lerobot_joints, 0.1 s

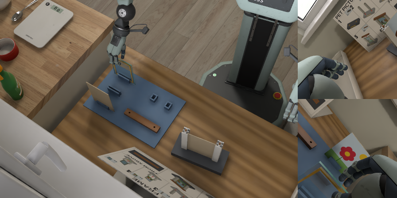R joints 133 106 44 113 51 22 -81, 404 -468 156, 2 0 -100, 99 -15 1, 18, tips 13 24 104, 20 54 105, 5 55 105, -8 34 55. L joints 152 28 35 137 44 11 2, 436 170 303, 0 0 -100, -100 0 0, 81, tips 13 10 103, 18 -89 104, 3 -89 105, -11 -90 102. Torso joints 780. Base. Camera 1041 47 1311, -40 -26 -88, -42 91 -8
{"right_j1.pos": 132.7, "right_j2.pos": 106.3, "right_j3.pos": 43.6, "right_j4.pos": 113.2, "right_j5.pos": 51.4, "right_j6.pos": 21.7, "right_j7.pos": -81.4, "right_grip.pos": 22, "right_thumb_x.pos": 12.9, "right_thumb_y.pos": 24.0, "right_thumb_z.pos": 104.4, "right_index_x.pos": 19.6, "right_index_y.pos": 54.0, "right_index_z.pos": 104.8, "right_middle_x.pos": 5.0, "right_middle_y.pos": 55.1, "right_middle_z.pos": 105.2, "right_ring_x.pos": -8.3, "right_ring_y.pos": 33.8, "right_ring_z.pos": 55.2, "left_j1.pos": 152.5, "left_j2.pos": 28.3, "left_j3.pos": 35.0, "left_j4.pos": 136.5, "left_j5.pos": 44.3, "left_j6.pos": 11.0, "left_j7.pos": 2.4, "left_grip.pos": 100, "left_thumb_x.pos": 12.6, "left_thumb_y.pos": 10.3, "left_thumb_z.pos": 103.3, "left_index_x.pos": 17.7, "left_index_y.pos": -89.0, "left_index_z.pos": 104.3, "left_middle_x.pos": 3.4, "left_middle_y.pos": -89.5, "left_middle_z.pos": 105.3, "left_ring_x.pos": -10.6, "left_ring_y.pos": -90.1, "left_ring_z.pos": 102.1, "t1.pos": 779.6, "forward.pos": 0.0, "left.pos": 0.0, "turn_left.pos": 0.0}

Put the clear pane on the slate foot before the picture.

{"right_j1.pos": 132.7, "right_j2.pos": 106.4, "right_j3.pos": 43.7, "right_j4.pos": 113.2, "right_j5.pos": 51.4, "right_j6.pos": 21.7, "right_j7.pos": -81.5, "right_grip.pos": 19, "right_thumb_x.pos": 12.8, "right_thumb_y.pos": 26.9, "right_thumb_z.pos": 104.8, "right_index_x.pos": 19.7, "right_index_y.pos": 54.1, "right_index_z.pos": 104.8, "right_middle_x.pos": 5.1, "right_middle_y.pos": 54.4, "right_middle_z.pos": 105.2, "right_ring_x.pos": -8.8, "right_ring_y.pos": 33.6, "right_ring_z.pos": 54.5, "left_j1.pos": 152.5, "left_j2.pos": 28.3, "left_j3.pos": 35.0, "left_j4.pos": 136.6, "left_j5.pos": 44.3, "left_j6.pos": 11.0, "left_j7.pos": 2.4, "left_grip.pos": 100, "left_thumb_x.pos": 12.6, "left_thumb_y.pos": 10.3, "left_thumb_z.pos": 103.3, "left_index_x.pos": 17.8, "left_index_y.pos": -89.0, "left_index_z.pos": 104.3, "left_middle_x.pos": 3.4, "left_middle_y.pos": -89.5, "left_middle_z.pos": 105.3, "left_ring_x.pos": -10.6, "left_ring_y.pos": -90.1, "left_ring_z.pos": 102.1, "t1.pos": 779.6, "forward.pos": 0.0, "left.pos": 0.2, "turn_left.pos": 0.0}
